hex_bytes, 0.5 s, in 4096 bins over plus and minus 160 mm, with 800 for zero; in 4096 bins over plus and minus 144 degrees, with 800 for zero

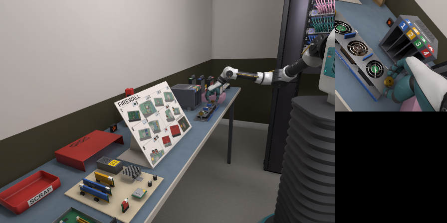R 302 427 1361, 1 100 0, -99 1 15, 34, tips 15 23 124, 24 72 125, 5 72 125, -10 40 59, -22 40 53. Base. Camera 479, -2 34 94, 100 6 0

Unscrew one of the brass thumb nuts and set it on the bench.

8097FF7FF7FD802AEEA2A80080080080080080080080080080180081180B7F6818800800800
